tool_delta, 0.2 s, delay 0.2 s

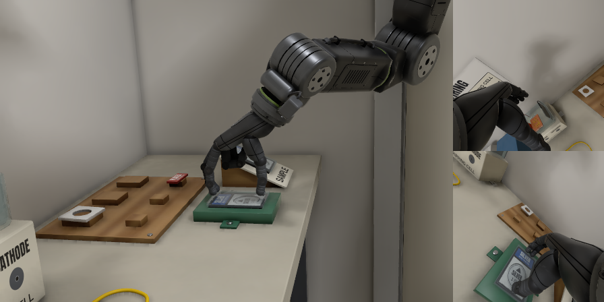R 1 235 719, -2 100 0, -97 -2 24, 57, tips 13 5 105, 20 75 105, 5 74 105, -9 34 55, -17 33 50. L -168 -67 495, 0 100 0, 97 0 -25, 81, tips 13 10 103, 18 -89 104, 3 -90 105, -11 -90 102, -24 -88 86. Camera 1123, -2 24 97, 100 6 0

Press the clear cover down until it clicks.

R499500507500500500502t500499500i500500500m500500500r500500500l500500501 L500500500500500500500
